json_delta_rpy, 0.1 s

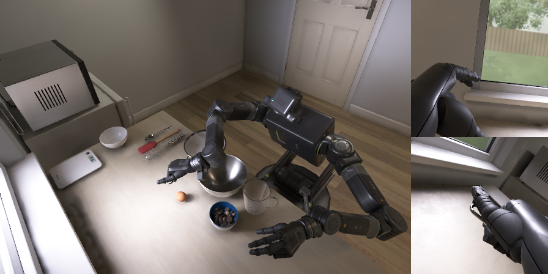R 794 -127 900, 36 -14 -92, 55 -77 33, 0, tips 64 97 78, 22 46 62, 5 48 60, -13 44 54, -29 45 52. L 754 256 964, 65 -64 -40, -71 -33 -62, 96, tips 15 12 123, 23 -106 124, 6 -106 125, -10 -40 66, -22 -39 60. Camera 1069 443 1684, -47 -58 -66, -75 66 -6

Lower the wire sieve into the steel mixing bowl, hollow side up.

{"right": {"position": {"x": -3.7, "y": 14.5, "z": -2.9}, "little": {"little_x": 0.0, "little_y": -0.4, "little_z": -0.9}}}
